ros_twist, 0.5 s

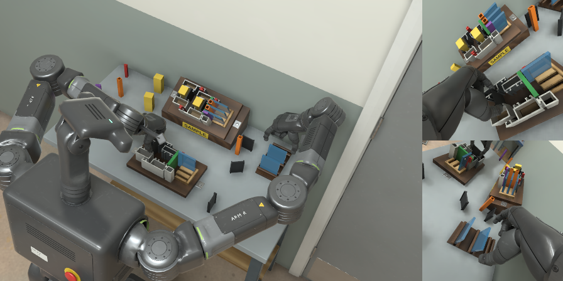R 616 -289 98, 0 0 -100, 0 100 0, 53, tips 15 1 125, 15 93 125, 6 44 74, -10 40 66, -21 39 60. L 422 43 79, 0 1 -100, -100 3 1, 22, tips 15 -20 124, 14 -70 125, 7 -45 63, -10 -43 56, -22 -42 51. Base. Camera -345 -509 1277, 57 27 -78, 50 -86 7

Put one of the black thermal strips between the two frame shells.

right_twist: {linear: {x: -0.001, y: 0.000, z: -0.005}, angular: {x: 0.00, y: 0.00, z: 0.00}}
right_gripper: {position: 0.053}
right_thumb: {thumb_x: 0.000, thumb_y: 0.002, thumb_z: 0.000}
right_index: {index_x: 0.000, index_y: -0.003, index_z: 0.000}
right_middle: {middle_x: 0.000, middle_y: 0.000, middle_z: 0.000}
right_ring: {ring_x: 0.000, ring_y: 0.000, ring_z: 0.000}
right_little: {little_x: 0.000, little_y: 0.000, little_z: 0.000}
left_twist: {linear: {x: -0.001, y: 0.001, z: -0.012}, angular: {x: 0.00, y: 0.00, z: 0.00}}
left_gripper: {position: 0.007}
left_thumb: {thumb_x: -0.003, thumb_y: 0.006, thumb_z: 0.002}
left_index: {index_x: -0.001, index_y: -0.006, index_z: 0.002}
left_middle: {middle_x: 0.000, middle_y: 0.000, middle_z: 0.000}
left_ring: {ring_x: 0.000, ring_y: 0.000, ring_z: 0.000}
left_little: {little_x: 0.000, little_y: 0.000, little_z: 0.000}
cmd_vel: {linear: {x: 0.000, y: 0.000}, angular: {z: 0.000}}
